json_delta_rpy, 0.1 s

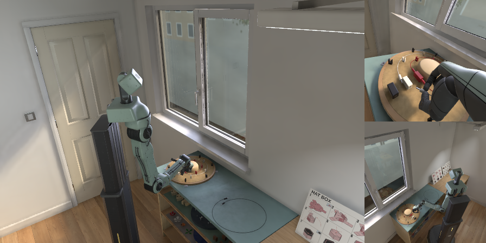R 274 474 58, -27 11 -96, 42 91 -1, 0, tips 22 44 129, 25 65 131, 8 54 76, -13 52 67. Base. Camera 434 -1442 1381, -7 91 -41, 100 5 -6

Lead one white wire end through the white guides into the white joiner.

{"arm": {"position": {"x": -0.6, "y": 0.0, "z": -0.5}, "rotation": {"roll": -0.3, "pitch": -0.5, "yaw": 0.0}}}
